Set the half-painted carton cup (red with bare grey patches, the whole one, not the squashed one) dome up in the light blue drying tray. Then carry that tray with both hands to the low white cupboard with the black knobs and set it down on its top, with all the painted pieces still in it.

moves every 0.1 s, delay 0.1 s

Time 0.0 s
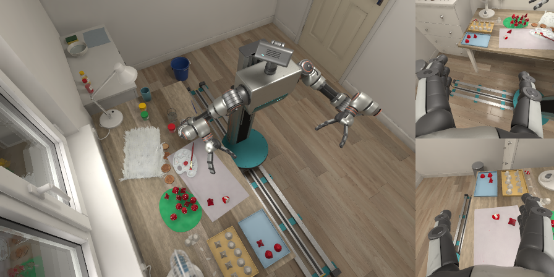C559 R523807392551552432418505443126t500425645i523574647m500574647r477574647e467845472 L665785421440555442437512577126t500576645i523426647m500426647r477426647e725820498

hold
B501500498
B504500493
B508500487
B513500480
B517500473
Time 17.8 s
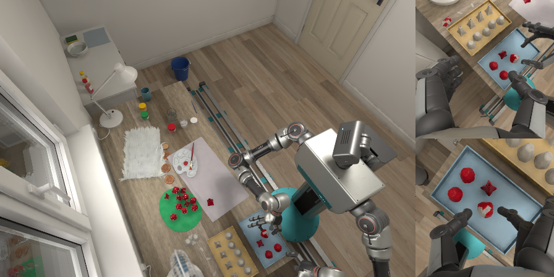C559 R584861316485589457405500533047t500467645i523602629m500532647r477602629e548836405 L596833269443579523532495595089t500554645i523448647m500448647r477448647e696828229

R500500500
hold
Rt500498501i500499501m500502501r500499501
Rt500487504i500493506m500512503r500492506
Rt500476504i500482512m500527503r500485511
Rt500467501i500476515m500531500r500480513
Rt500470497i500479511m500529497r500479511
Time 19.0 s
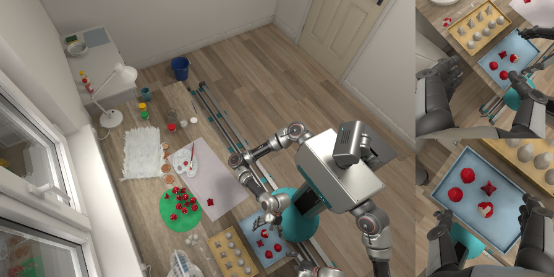C559 R584861315485589457405500533126t500426645i523575646m500574647r477574646e548836405 L596833269443579523532495595089t500554645i523448647m500448647r477448647e696828229

R499499503t500511500i500488501m500488500r500488501 L501503503
R498498506499499501500t500511499i500488500r500488500 L502507507
R497498510498499502500t500508499i500489500m500490499r500489500 L502512509
R495498514498500503500t500507500i500490500m500490500r500489500 L500517510
R494497516498500503500t500506500i500489500m500489500r500489500 L498521511
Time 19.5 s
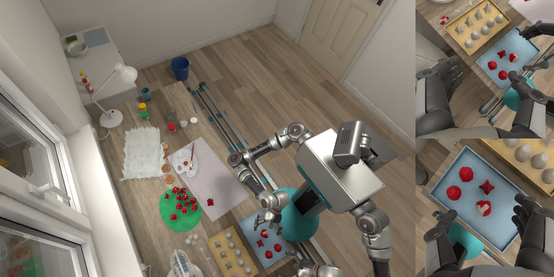C559 R583860319483588455405498532103t500439645i523559647m500559647r477559647e546835410 L596837272443579523532495595089t500554645i523448647m500448647r477448647e698830231

R493497518498499503500t500506500i500489500m500488500r500489500 L496524511
R494497518497499503500t500506500i500489500m500489500r500489500 L497525511500499500500
R494498518497499503500t500507500i500489500m500489500r500489500 L498525511
R494499519498499504500t500508500i500491500m500495500r500495500 L499525511
R492501517498499504500t500510500i500496500m500495500r500495500 L501524511
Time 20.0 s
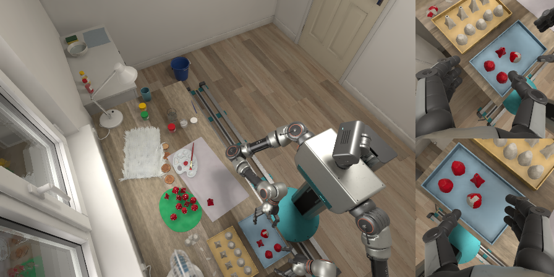C559 R579858329479584450405494531078t500447645i523543647m500543647r477542647e543834422 L595851278442579523531495595089t500554645i523448647m500448647r477448647e699837235

R490504515497499504500t500510500i500497500m500496500r500496500 L503524512e506513511
R489508513497499503500t500506500i500499500m500500499r500500499 L506521514
R489511511497499503500t500505499i500494499m500496499r500496499 L511516516
R493511510498499503500t500500499i500499500m500498500r500499500 L514510516
R499509511499500502500t500501500i500499500m500499501 L515505514
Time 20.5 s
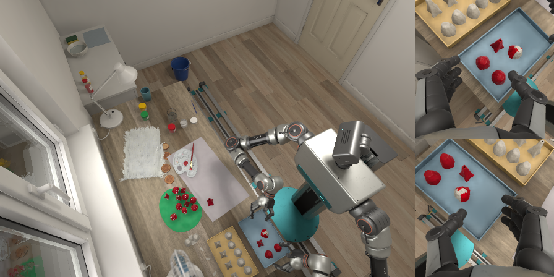C559 R574862336474580445405489529064t500457645i523537647m500539646r477538646e543833436 L598862286442579523531495595089t500554645i523448647m500448647r477448647e704841240

R502506510t500512499i500496500m500494500r500494500 L514502511
R503503508t500502500i500501500m500499500r500500501 L511500508
R502501506t500504500i500499500m500498500r500499500 L508500506
R502501503t500498500i500503500m500503500r500503500 L504501504
R501501501i500502500 L502501501
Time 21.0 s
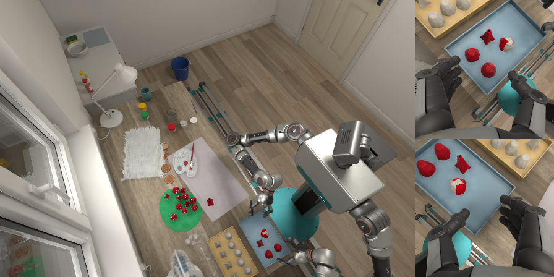C559 R575864340473579445405488529056t500462645i523536647m500536647r477536647e544834441 L604862291442579522531495595089t500554645i523448647m500448647r477448647e708840240

Rm500502500
L500500500
hold
hold
R500502500 L499503499
R499505499 L498507498
